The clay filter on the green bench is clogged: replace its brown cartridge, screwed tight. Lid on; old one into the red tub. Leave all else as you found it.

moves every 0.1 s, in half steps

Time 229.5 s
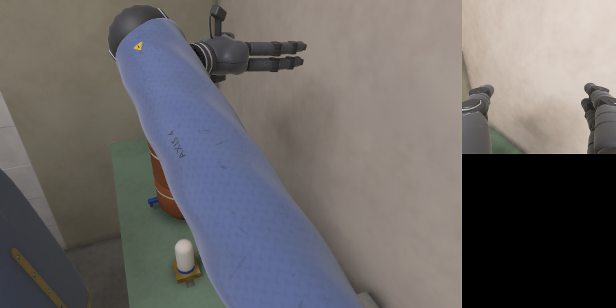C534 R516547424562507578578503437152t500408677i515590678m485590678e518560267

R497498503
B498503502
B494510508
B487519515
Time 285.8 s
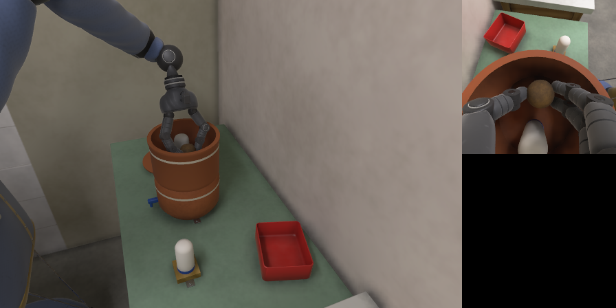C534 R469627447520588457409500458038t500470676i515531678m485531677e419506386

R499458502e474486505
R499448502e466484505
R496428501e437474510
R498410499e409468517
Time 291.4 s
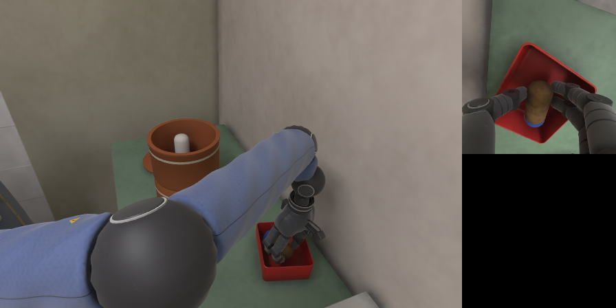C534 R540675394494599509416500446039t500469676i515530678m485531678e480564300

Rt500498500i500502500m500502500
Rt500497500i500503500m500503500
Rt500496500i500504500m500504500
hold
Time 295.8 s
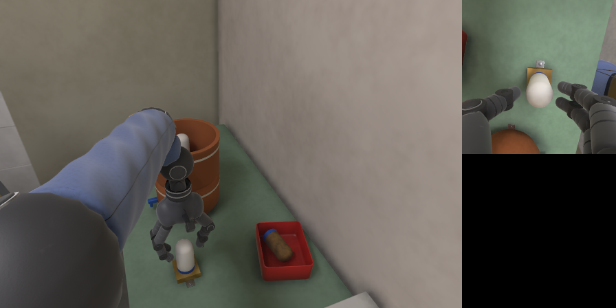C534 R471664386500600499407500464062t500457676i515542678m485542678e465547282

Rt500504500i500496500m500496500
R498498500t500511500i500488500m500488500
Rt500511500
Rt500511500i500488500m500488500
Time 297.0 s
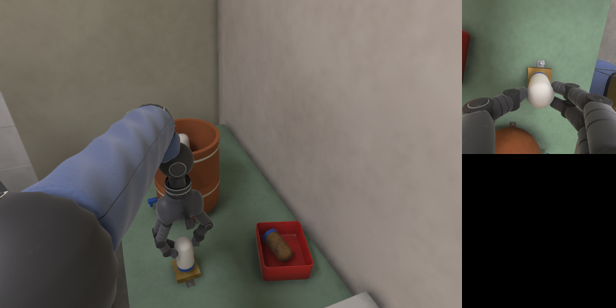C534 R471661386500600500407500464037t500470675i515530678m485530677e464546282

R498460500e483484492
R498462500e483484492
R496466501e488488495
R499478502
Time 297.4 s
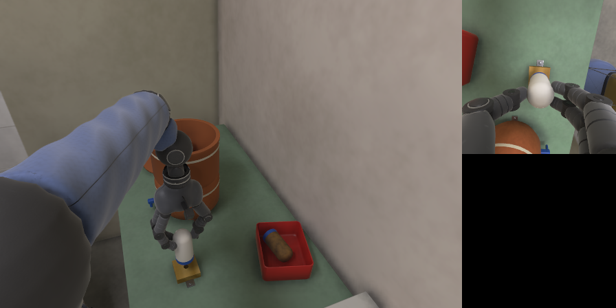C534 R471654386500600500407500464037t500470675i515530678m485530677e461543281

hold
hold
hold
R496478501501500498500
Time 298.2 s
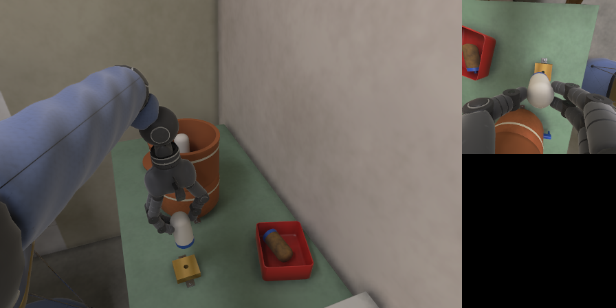C534 R470637386509599505407511464037t500470675i515530678m485530677e453537276

R489392505508500482500e449466470
R488392509508500482500e450466474
R489390515508500482500e454466481
R490394527508500483500e459466492
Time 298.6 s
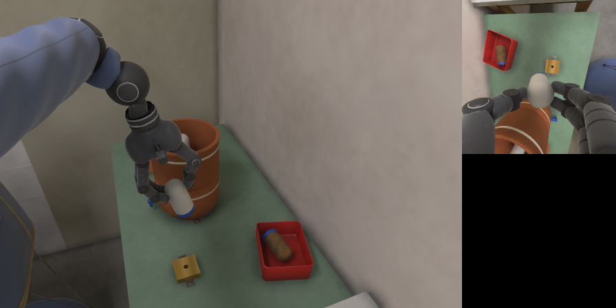C534 R468613389523597512410526465037t500470675i515530678m485530677e442528271

R489400538509500487500e464464505
R489408554508500490500e473460525
R489420571506498492500e485460545
R492440589504498499500e498464565
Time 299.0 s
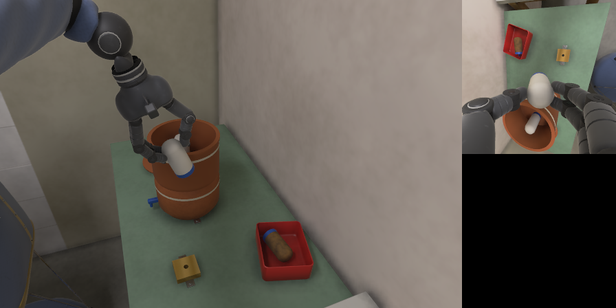C534 R467594402529594517412533466037t500470675i515530678m485530677e436518277

R494458599503500503500e508468579
R494478605501500506500e518476588
R494490607502498508500e524484593
R494496607501498510500e526490594
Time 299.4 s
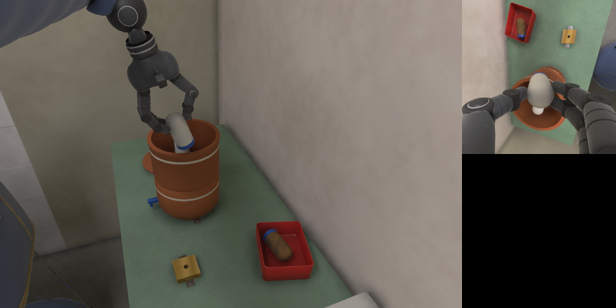C534 R466591425523596517410528466037t500470675i515530678m485530677e438511299

R496502604499498513500e527496596
R500522589497500513500e529504590
R505542567493500514500e531510579
R508560539490498517500e517504566
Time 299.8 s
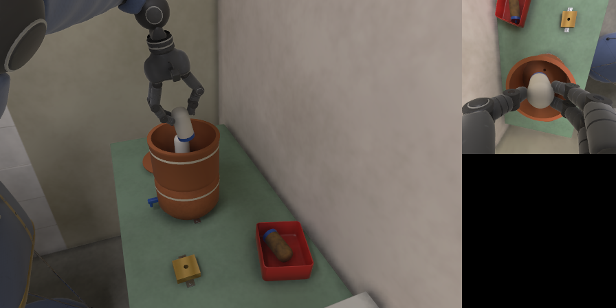C534 R466598443512599512408516464037t500470675i515530678m485530677e443511320

R509570520487498516500e512504557
R511574512487500516500e524518554
R513574509487500514500
R510564506488500511500
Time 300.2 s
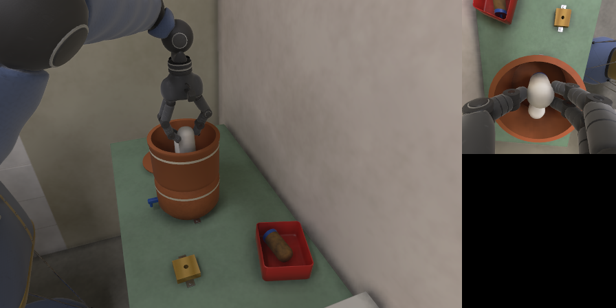C534 R469615445500600502407501463037t500470675i515530678m485530677e447513333

R503552505494500508500
R500542502497500503500
R498532499
R496516501
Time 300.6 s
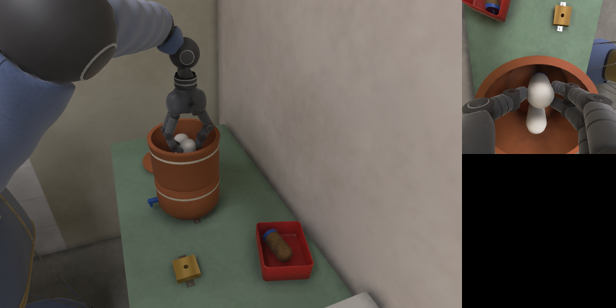C534 R469624445498600499407498463037t500470675i515530678m485530677e452518338

R496502501
hold
hold
R499506502502502501500
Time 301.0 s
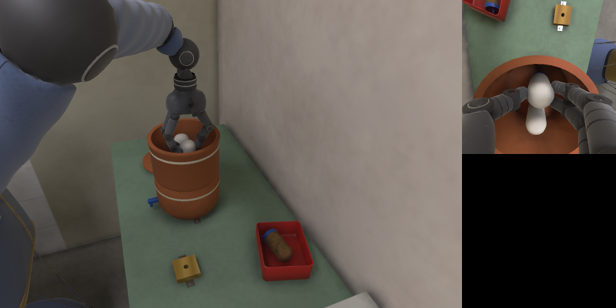C534 R469624445498600500407498463037t500470675i515530678m485530677e453519337

R500516502
R500518500
R498516500
R496516501e507508502
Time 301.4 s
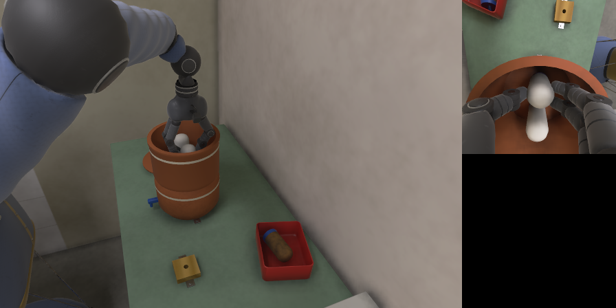C534 R470629445497600500407497464037t500470675i515530678m485530677e455521337

R496514501e507506502
R496506501e506506500
R498502500e506506499
Re504506499
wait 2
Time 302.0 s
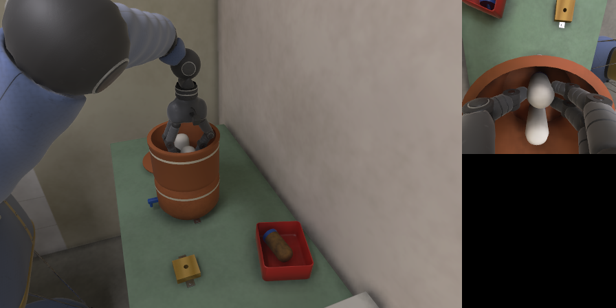C534 R469630446497600500407498464037t500470675i515530678m485530678e456522337

R498502500500506500500
R498502500500512500500
R498502500500516500500
R498504500500520500500t500522492i500481494m500481494
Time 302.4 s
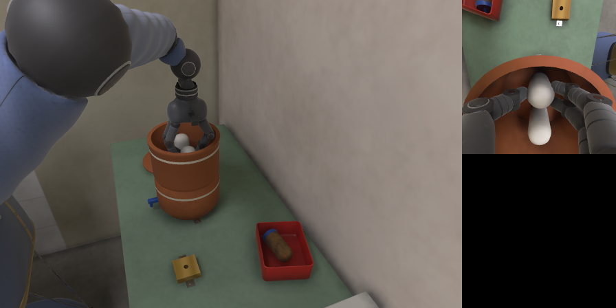C534 R469630445497600501404498471037t500470675i515530678m485530678e456522337

R498504500500514500500t500508498i500493498m500493498
Rt500499500i500501500m500501500
Rt500498500i500502500m500502500
Rt500497500i500503500m500503500
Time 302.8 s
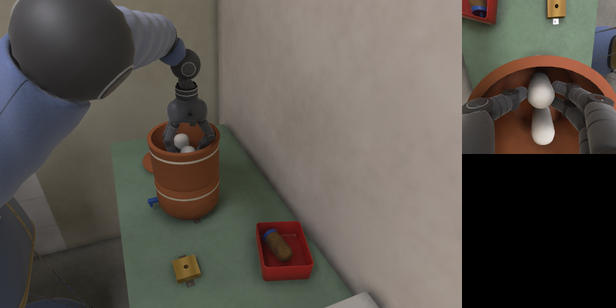C534 R470630445497600501403498477041t500468675i515532678m485532678e457523336

Rt500496500i500504500m500504500
Rt500492501i500507500m500507500
hold
Ri500504500m500504500
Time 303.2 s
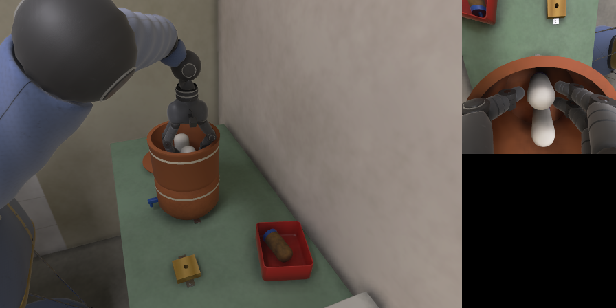C534 R470631445497600501403498477054t500462676i515538678m485538678e457523336

Ri500501500m500501500
R498494500
R498480500500496500500
R496464501500492500500
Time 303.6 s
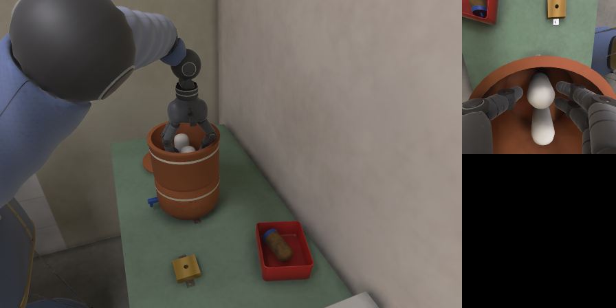C534 R470629445497600501403497476057t500460676i515539678m485539678e457523336

R496460501500488500500
R496462501500482498500
R498468500500470498500e476476504
R499474502502458500500t500504500i500496500m500496500e476476502
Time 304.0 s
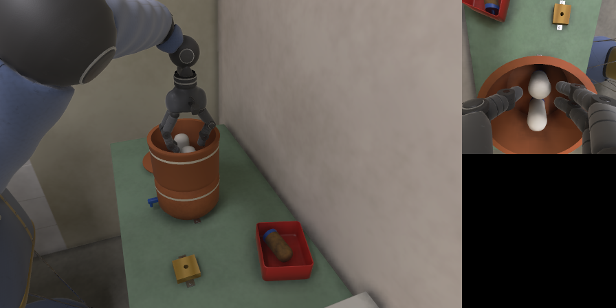C534 R469621445498600501408498461057t500460676i515539678m485539678e452518336

R496480501502452500500t500512500i500488500m500488500
R496484501501448498500
R498486500501448498500t500512500i500488500m500489500
R498486500500448498500t500512500i500488500m500489500
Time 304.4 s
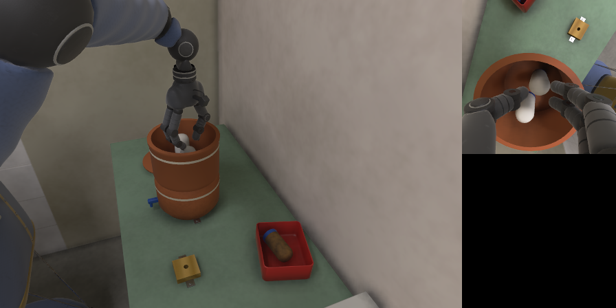C534 R469618445498600501430499429034t500472676i515528678m485528678e447513336

R496488501500446498500t500511500i500489500m500489500
R496488501501446498500t500503499i500498499m500497499e478482504
R496490501502448500500t500513495i500490497m500490497e478484504
R496490501500448500500t500502500i500499500m500499500
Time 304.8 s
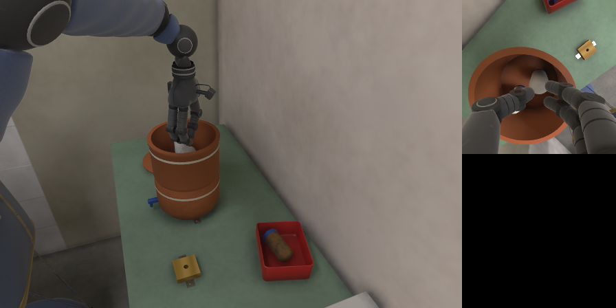C534 R469616445499600501464500407015t500482675i515519677m485519677e441509337

R498492500500446498500t500512496i500490497m500491497
R496492501501446498500t500518492i500485495m500485495
R496492501502446500500t500499501i500500501m500501501
R496494501500446500500t500503500i500497500m500497500
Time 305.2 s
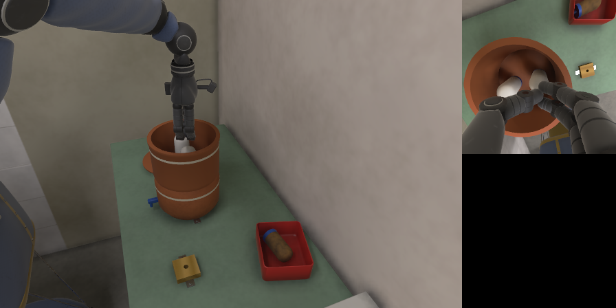C534 R469614445499600501505501400000t500495671i515508674m485509674e437506337

R496496501500448500500t500487506i500508504m500507504e503500503
R496496501501448498500e510506498
R498496500501446498500
R496498501500446500500
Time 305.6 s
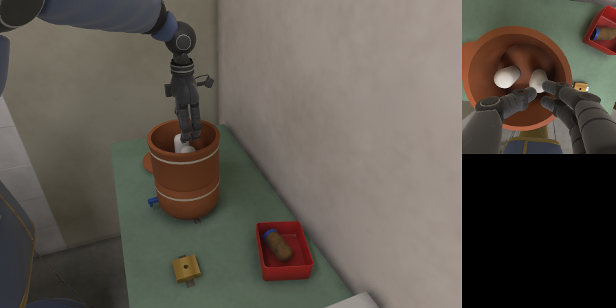C534 R469614445500600501545501411009t500484676i515515678m485515678e436505338

R496500501500448500500m500501500e509506502
R496504501500448498500e518512499
R498512500500446500500
R498516500500448500500
